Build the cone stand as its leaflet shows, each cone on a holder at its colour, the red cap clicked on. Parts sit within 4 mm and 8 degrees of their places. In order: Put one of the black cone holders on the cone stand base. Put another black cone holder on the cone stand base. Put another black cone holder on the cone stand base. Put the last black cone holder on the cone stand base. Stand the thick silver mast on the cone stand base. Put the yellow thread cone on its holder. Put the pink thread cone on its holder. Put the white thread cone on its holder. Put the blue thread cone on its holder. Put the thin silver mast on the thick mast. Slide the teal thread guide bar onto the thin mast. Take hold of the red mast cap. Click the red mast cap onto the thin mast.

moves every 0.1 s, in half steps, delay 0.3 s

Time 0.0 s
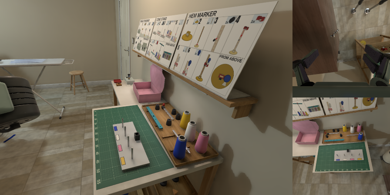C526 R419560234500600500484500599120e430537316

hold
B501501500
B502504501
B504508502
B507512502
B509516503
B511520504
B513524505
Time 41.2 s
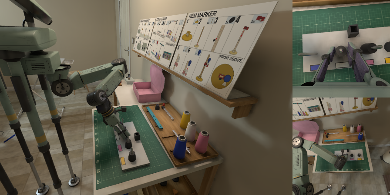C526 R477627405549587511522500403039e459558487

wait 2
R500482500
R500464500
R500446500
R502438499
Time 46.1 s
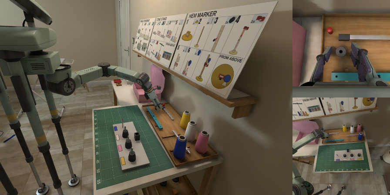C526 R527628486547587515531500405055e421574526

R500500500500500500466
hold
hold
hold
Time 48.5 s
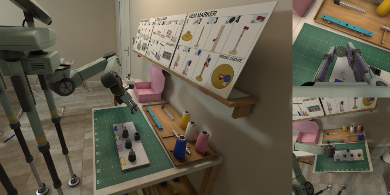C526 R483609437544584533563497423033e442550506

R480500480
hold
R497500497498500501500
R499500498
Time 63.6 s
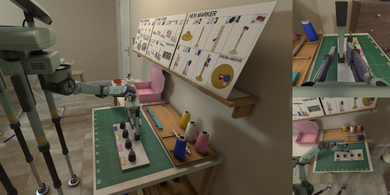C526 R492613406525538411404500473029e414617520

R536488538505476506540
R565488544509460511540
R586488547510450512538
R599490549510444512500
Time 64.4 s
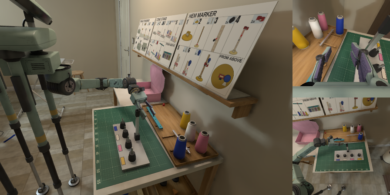C526 R511607424554549432424495436062e413603526

R601510534512440511500e584462453
R590512530511448509500e574466454
R568510523508462506500e558478457
R545508512505476503500
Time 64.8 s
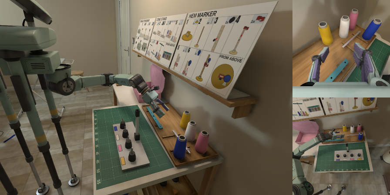C526 R533607432571560462455496411071e428591521

R522508504504488502500
R510504502503494500500
hold
hold
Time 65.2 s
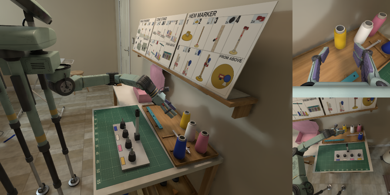C526 R546609436575564482478499403071e440587513

hold
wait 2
R519508494
R537518491
R553526488
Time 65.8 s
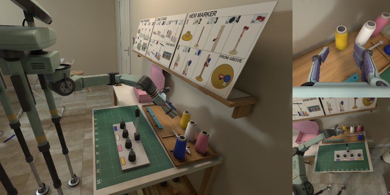C526 R546610436575564484479500402071e441586512

R558526487
R552524487
R546522489
R537516491
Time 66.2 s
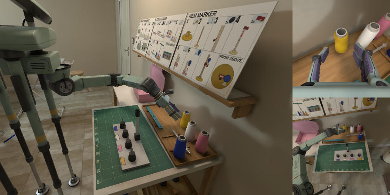C526 R553613435575564484479500402071e445587508

R530512495
R516506497
hold
hold
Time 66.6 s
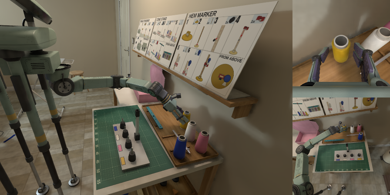C526 R563617432575565484479500402071e450589502

R500500500500500500460
R501500502500500500460
R500500500500500500460
R500500500500500500460
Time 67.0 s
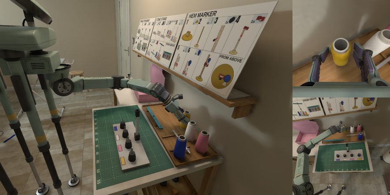C526 R565618432575564484479500402071e451589501

R500500500500500500460
R500500500500500500460
R500500500500500500490
R500500500500500500490
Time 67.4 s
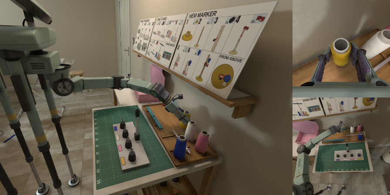C526 R565618432575564484479500402050e451589500

R500500500500500500490
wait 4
R500484500
R497468497
R481460484
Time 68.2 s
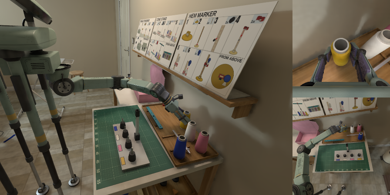C526 R565618432575564484479500402050e451589501

R462462469
R445460452502500499500
R431452438503502500500
R421452431
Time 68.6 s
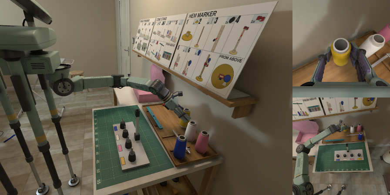C526 R563612430575564484479500402050e452587501

R419452428e512462487
R422456425
R423460424500500503500
R421462421501502504500
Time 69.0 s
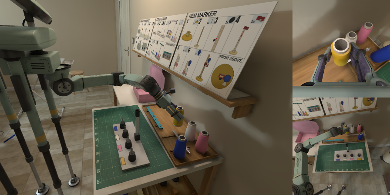C526 R548603417575564484478501402050e452582501

R421468421501502504500
R419474422501502504500
R415482420501504504500
R412492423
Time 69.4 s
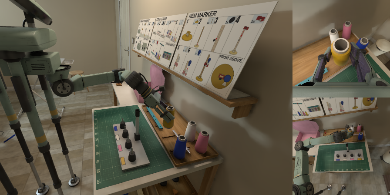C526 R532594402574565484478501403050e456575496

R409502426498504501500
R411512429499504498500
R410518430500506497500
R418518439499506496500
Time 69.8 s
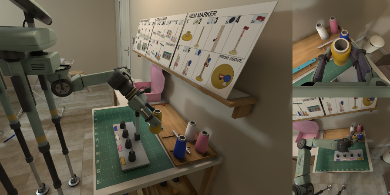C526 R514591386572567483476501403050e461569486

R429518448497506497500
R450514464
R473508478
R486504491
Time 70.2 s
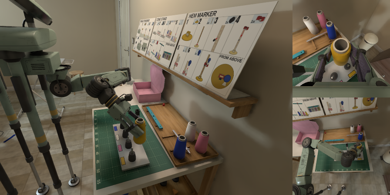C526 R496595372573565479472501404050e466568474

R493502495
R499500498
hold
hold
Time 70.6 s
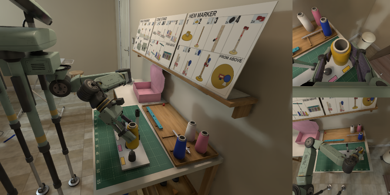C526 R490597368573565478471500404050e468568468

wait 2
R500508497
R500518497
R500536497
R500550500
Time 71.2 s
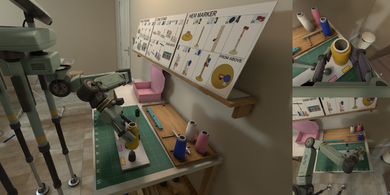C526 R490597368573565478471500404050e468568468

R500554500
R498550501
R498544501
R500538500
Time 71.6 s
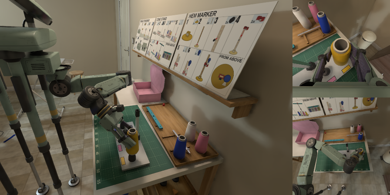C526 R491605367573565478471500404050e468571468

R500530500
R500520500
R498510501
hold
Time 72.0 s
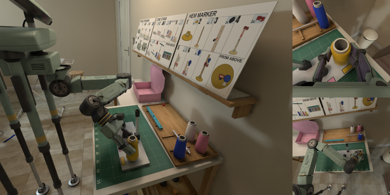C526 R490614367573565478471500404050e468576468

R500500500
R500500500501502502500
hold
hold
